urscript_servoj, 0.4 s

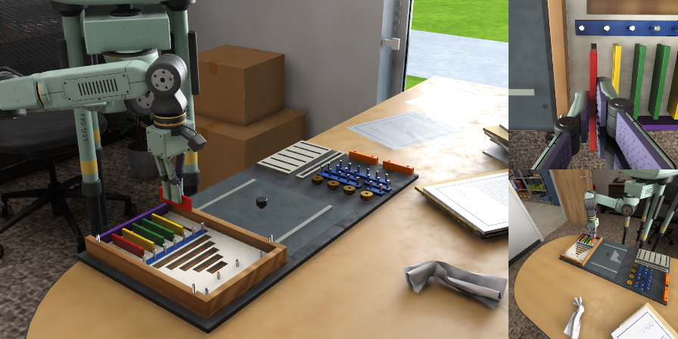R joints 54 100 -73 125 -72 98 35, 594 63 104, 0 0 -100, 62 -78 0, 5. Torso joints 530. Base. Camera 1732 -3 668, -89 18 -42, 21 98 -1
servoj([0.9493, 1.7527, -1.2688, 2.1769, -1.2518, 1.7097, 0.6072])
rq_move(245)
set_torso([0.530])
set_base([0.000, 0.000, 0.0000])

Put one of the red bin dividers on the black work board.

servoj([0.9478, 1.7547, -1.2672, 2.1712, -1.2469, 1.7129, 0.6037])
rq_move(255)
set_base([0.000, 0.000, -0.0003])
